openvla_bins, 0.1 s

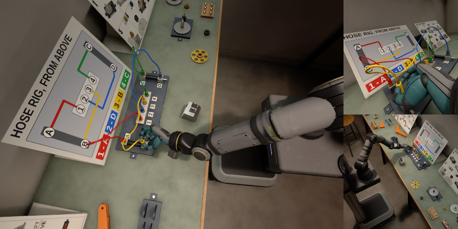R -105 95 586, -81 49 32, -38 -86 34, 3, tips 15 27 91, 15 48 92, 6 37 53. Base. Camera 1476, 1 -38 -92

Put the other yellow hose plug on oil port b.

128 129 130 131 124 130 0 128 128 128 128 128 128 128 128 128 128 128 128
